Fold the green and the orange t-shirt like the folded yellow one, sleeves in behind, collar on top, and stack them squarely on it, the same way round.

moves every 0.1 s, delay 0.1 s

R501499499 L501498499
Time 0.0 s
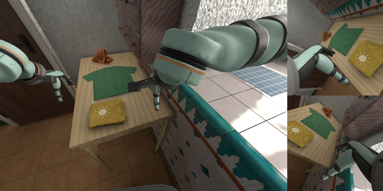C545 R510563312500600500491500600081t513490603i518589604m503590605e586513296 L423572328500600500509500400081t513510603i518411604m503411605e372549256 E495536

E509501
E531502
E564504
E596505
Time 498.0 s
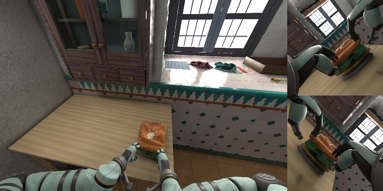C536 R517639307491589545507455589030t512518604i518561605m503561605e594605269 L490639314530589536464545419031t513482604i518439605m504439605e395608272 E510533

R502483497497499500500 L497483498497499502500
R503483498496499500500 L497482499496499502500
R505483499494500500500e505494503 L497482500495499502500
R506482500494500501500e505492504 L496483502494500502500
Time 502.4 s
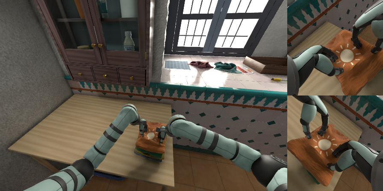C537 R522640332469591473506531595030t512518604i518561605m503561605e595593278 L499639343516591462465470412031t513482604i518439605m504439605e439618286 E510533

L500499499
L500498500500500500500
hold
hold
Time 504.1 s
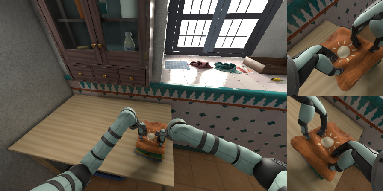C536 R521641329469591473507531595030t512518604i518561605m503561605e595595277 L498640338517591462465470411031t513482604i518439605m504439605e437621282 E510533

R497499489 L497499488
R497499489 L496499487
R497499490 L496499487
R497499490 L497499488
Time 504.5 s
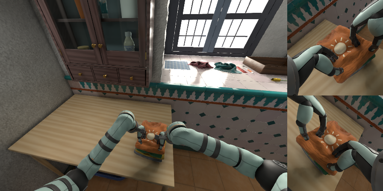C536 R520641324469591473507530595030t512518604i518561605m503561605e596596276 L497640333516591462465470411031t513482604i518439605m504439605e435623279 E510533

R498499490 L497499488
R498498491 L497499489
R498498492 L498499489
R498499493 L498499491
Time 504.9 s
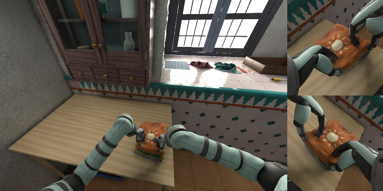C536 R519641321469591473507530595030t512518604i518561605m503561605e597596275 L495640328516591462465470411031t513482604i518439605m504439605e433624275 E510533

R498499494 L498499493
hold
hold
hold
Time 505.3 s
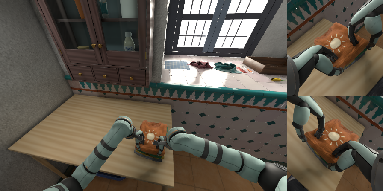C536 R518641319469591473507530595030t512518604i518561605m503561605e597597274 L495641325517591462465469411031t513482604i518439605m504439605e432625274 E510533

hold
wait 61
R500492499500499500500t500495500i500505500m500505500 L499492498t500505500i500495500m500495500
R501485499500499499500t500490500i500511500m500511500 L499486498501500501500t500510500i500490500m500490500
R502482499501499498500t500485500i500515500m500516500 L499484499t500515500i500485500m500485500
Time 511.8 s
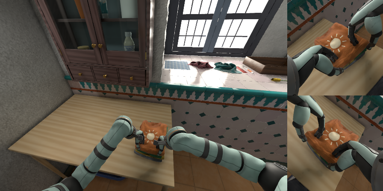C536 R518640319469591473506531595032t512517604i518561605m503561606e597596275 L495639325516591462465469411032t513483604i518438605m504438605e432625274 E510533

R503481499501498498500t500482500i500517500m500518500 L498483499501501501500t500518500i500483500m500483500e503497508
R504481499501498498500t501483500i500515500m500518500 L497482499502501501500t500519499i500485500m500482500
R505481500501499498500t500485499i500511500m500514500 L497482499502501501500t500515499i500489500m500486500
R508481499501499498500i500507499m500508499 L494482500502501502500i500492499
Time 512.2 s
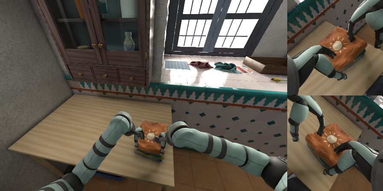C537 R520633319473592473505529596070t512498605i518581605m503582606e599591277 L494632325515592464465471411070t512502605i518419606m503419606e432623277 E510533

R512482499501498498500t500496499i500504499 L491482501
R515482498501498498500 L488482502502500501500
R518482498502498498500 L485482503503500501500m500499500
R521483497502498498500 L482483503502501502500e488493507
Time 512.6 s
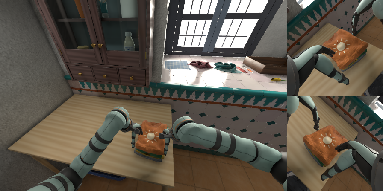C537 R525625318476594474503527596081t513490603i518589604m503589605e603586277 L490625326513593467465473410081t512510603i518412604m503411605e429620281 E510533

R522485497501498497500 L480485503502501502500
R523488498501498497500 L480487504502501502500
R522490498501499498500 L480489504502501501500
R522491498501499498500 L480491504502500501500
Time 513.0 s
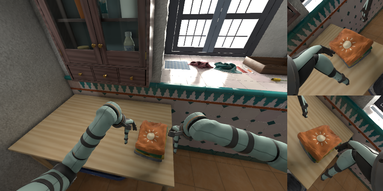C536 R534619318480595476501525597081t513490603i518589604m503590605e610580274 L481619328510595470464475410081t512510603i518411604m503410606e423617284 E510533

R521492497501499498500 L480493504502500501500e489497499
R521494497501499498500 L481493503502500502500e491498498
R521494498 L481494503
R521494498501499499500 L481494503501501501500
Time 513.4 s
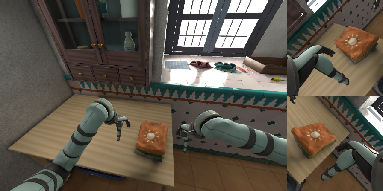C537 R544616317483596478501523597081t513490603i518589604m503590605e617576268 L473616330508596473465477409081t512510603i518411604m503410606e417615284 E510533

R520496498501499498500 L482495503502501501500
R519496498 L482496503
R518497498501500499500 L483497503501500501500e495500497
R517498498501499499500 L485498502501500501500
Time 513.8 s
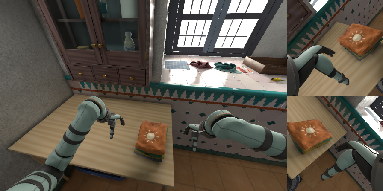C536 R553615317485596478500522598081t513490603i518589604m503590605e622573262 L465615332507597475464479409081t512510603i518411604m503410606e412614282 E510533

R514498498 L487498502
R508498498500500499500 L492498501
hold
hold
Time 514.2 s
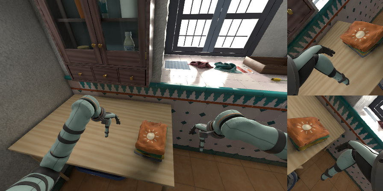C536 R559614317486597479499521598081t513490603i518589604m503590605e625572258 L459614333506597476464479409081t512510603i518411604m503410606e410614281 E510533

hold
hold
hold
hold
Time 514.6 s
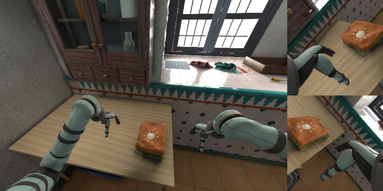C537 R559614316487597479500521598081t513490603i518589604m503590605e625572258 L459614333506597476464479409081t512510603i518411604m503410606e410614281 E510533

hold
hold
hold
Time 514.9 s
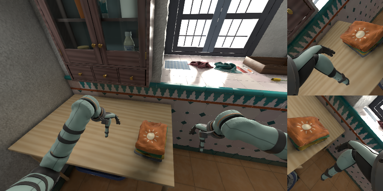C536 R559614316487597479500521598081t513490603i518589604m503590605e625572258 L459614333506597476464479409081t512510603i518411604m503410606e410613281 E510533

hold
hold
hold
hold
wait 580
done
